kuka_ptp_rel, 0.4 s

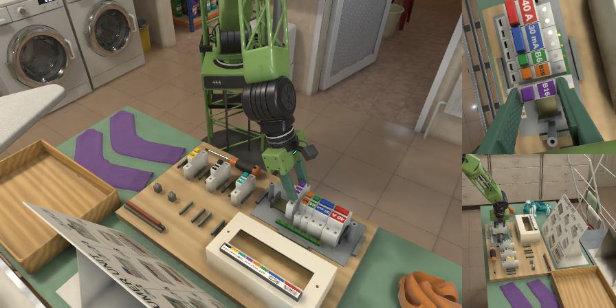R joints -8 38 106 42 26 96, 875 186 111, 23 33 -92, 82 -57 0, 43. Torso joints 581. Base. Camera 1437 63 720, -75 -5 -66, -4 100 -3

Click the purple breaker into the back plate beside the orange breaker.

PTP_REL {A1 -0.22, A2 1.33, A3 0.47, A4 1.99, A5 -1.36, A6 -1.96}
GRIP(34.2)
